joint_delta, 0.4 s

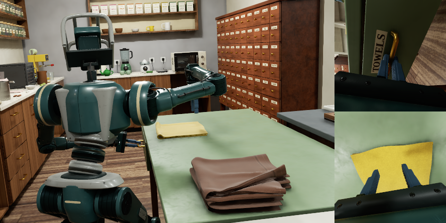R joints 106 58 -94 91 -82 99 -80, 483 -336 904, 0 0 -100, -92 -40 0, 55. L joints 33 31 -54 86 115 -28 -165, 513 -1 705, 35 -91 -22, -8 21 -97, 10. Torso joints 240. Base. Camera -1273 -661 1238, 95 26 -18, 25 -97 -6

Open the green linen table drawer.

L493509506508503497497490 B500500500
